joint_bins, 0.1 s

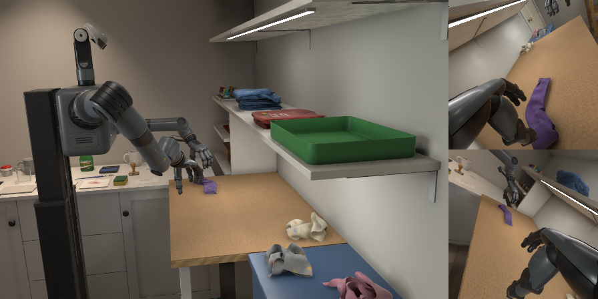R joints 78 90 -121 135 -17 -10 88, 401 -116 990, 9 14 -99, 58 80 17, 80, tips 17 -2 124, 28 95 124, 6 95 125, -17 95 121. L joints -6 60 0 101 93 -58 -52, 496 397 926, 9 -9 -99, -63 76 -13, 60, tips 17 -8 123, 27 -85 125, 6 -85 125, -16 -85 121. Torso joints 757. Base. Camera 336 -1633 1463, 14 97 -22, 99 -15 -4

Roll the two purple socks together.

128 128 128 128 128 128 128 212 128 128 128 128 128 128 128 128 128 128 128 128 126 128 130 128 129 128 126 160 128 128 128 128 128 128 128 128 128 128 128 128 128 128 128 128
